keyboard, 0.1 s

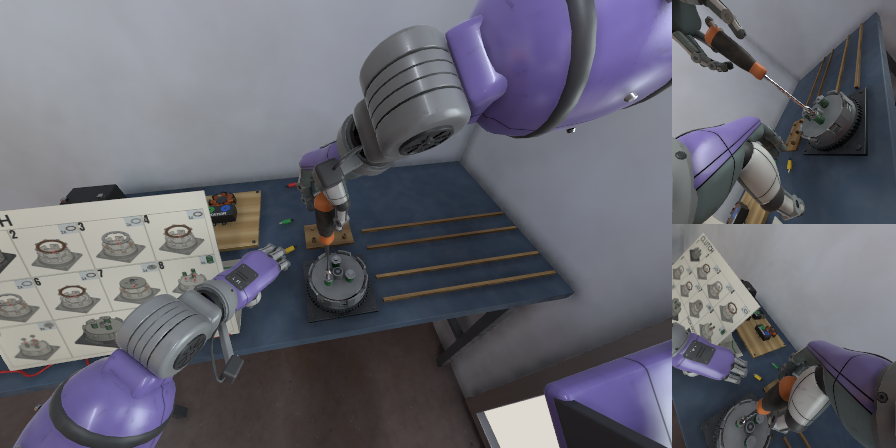R -15 271 275, 1 100 0, -61 0 79, 45, tips 15 17 124, 24 77 126, 6 77 125, -10 41 65. L -135 445 251, -8 91 41, -58 29 -76, 70, tips 15 -4 125, 21 -89 125, 4 -89 125, -12 -90 122. Base. Camera 540, 0 74 68, 100 0 0

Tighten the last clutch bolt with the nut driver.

R> s1 q8
